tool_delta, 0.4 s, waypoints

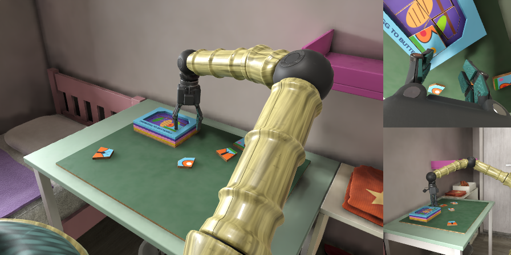R -5 533 987, -3 100 -5, 100 3 4, 68. Camera 619, 1 49 87, 100 -2 0

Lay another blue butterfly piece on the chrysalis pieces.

R469549503499502601500
